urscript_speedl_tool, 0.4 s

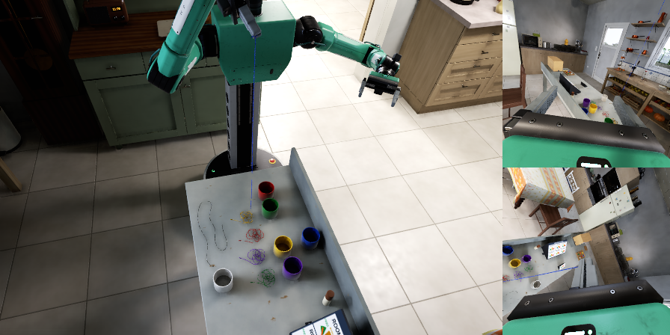R 19 386 753, 47 41 -78, -7 -87 -49, 2. L 482 761 1006, -41 7 -91, -91 -3 40, 110. Camera 1228, 2 76 65, 100 -2 0

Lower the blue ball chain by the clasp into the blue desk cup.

speedl(in_tool([0.001, 0.000, -0.001, 0.00, 0.00, 0.00]), a=5) # right
rq_move(254) # right
speedl(in_tool([0.000, 0.000, -0.001, 0.00, 0.00, 0.00]), a=5) # left
rq_move(0) # left
